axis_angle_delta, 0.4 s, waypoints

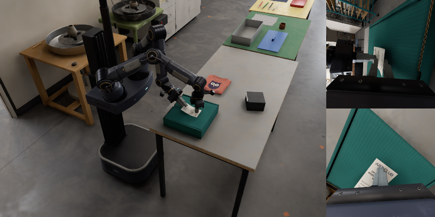R 597 -4 82, -6 7 -100, 66 -74 -9, 0. L 515 -8 95, 85 -21 -49, -50 1 -87, 14. Base. Camera 1094 -1230 1221, -40 65 -65, 87 49 -4

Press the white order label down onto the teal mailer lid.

right position: 0.0 0.0 -0.4; rotation: -0.26 0.95 -0.19 0.2; gripper: 0.1
left position: -0.3 0.0 0.0; rotation: -0.28 0.12 -0.95 0.1
base: 0.0 0.0 0.0
